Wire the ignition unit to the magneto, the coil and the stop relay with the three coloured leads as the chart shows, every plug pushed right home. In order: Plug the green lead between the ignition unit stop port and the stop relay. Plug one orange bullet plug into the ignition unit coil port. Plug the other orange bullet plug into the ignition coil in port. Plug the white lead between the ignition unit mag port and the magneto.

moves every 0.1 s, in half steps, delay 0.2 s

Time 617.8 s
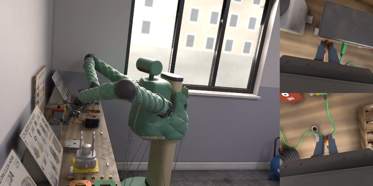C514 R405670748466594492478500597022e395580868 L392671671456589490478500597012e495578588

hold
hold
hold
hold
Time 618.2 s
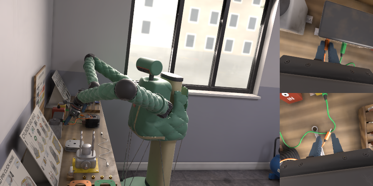C514 R405670748466594492477500597028e395580868 L392671671456589490478500597012e495578588

R503498500501510498500
R503498500501518498500
R503500500501526498500
R504502501501530498500
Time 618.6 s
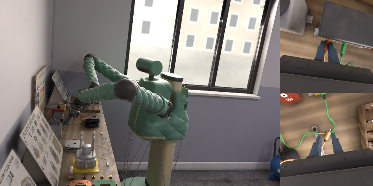C514 R405670748467594494482500598028e394579867 L392671671456589490477500597012e495578587

R504504501501532498500
R503508500501532498500e485494465
R502516501501534498500e483498468
R503522502498532499500e484506467
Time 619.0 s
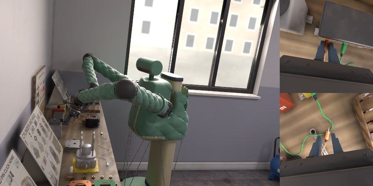C514 R406671748467594501504500600028e392578862 L392671671456589490478500597012e495578588

R504526501498532499500
R503528500500532497500
R503522500501526498500
R502512501500520500500
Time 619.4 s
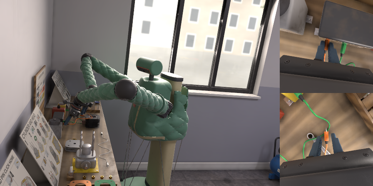C514 R406676748470595509528500596028e390578856 L392671671456589490478500597012e495578587

hold
R503498500
R503498500500500500500
hold
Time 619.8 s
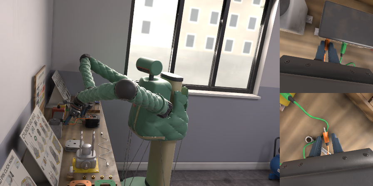C514 R406679748472595512539500592028e388580853 L392671671456589490478500597012e495578587

hold
hold
R503496500500500500472 L504496501500500500516
hold
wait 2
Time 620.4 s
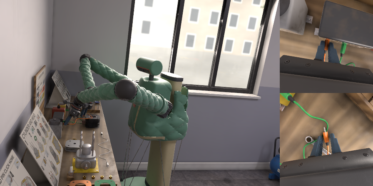C514 R406679748472595512539500592013e388580853 L392671671456589490478500597012e495578587

hold
L500498500
R503490500500498500500 L502490501
R503474500 L506476502e503490502
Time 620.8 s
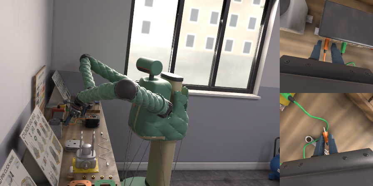C514 R406679748472595512539500592012e388580853 L393671671456589490478500597028e495578587

R499456492500492500500 L513458502e512484501
R492442477500480500500 L522444503e520478499
R484444460500474500500 L529444504e524480497
R476454441500470500500 L537452504e525484496
